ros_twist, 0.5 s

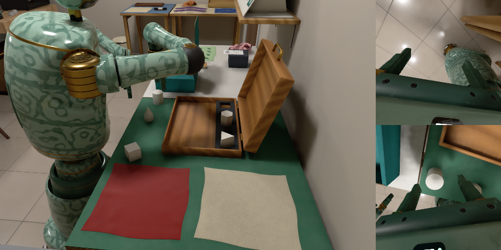R 406 44 880, 2 -2 -100, 0 -100 2, 79. L 310 364 714, 0 0 -100, 0 -100 0, 110. Base. Camera 110 -955 1360, 32 76 -56, 92 -40 -1

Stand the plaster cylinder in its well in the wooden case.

right_twist: {linear: {x: -0.009, y: 0.016, z: -0.026}, angular: {x: 0.00, y: 0.01, z: 0.00}}
right_gripper: {position: 0.079}
left_twist: {linear: {x: 0.000, y: 0.000, z: 0.000}, angular: {x: 0.00, y: 0.00, z: 0.00}}
left_gripper: {position: 0.110}
cmd_vel: {linear: {x: 0.000, y: 0.000}, angular: {z: 0.000}}
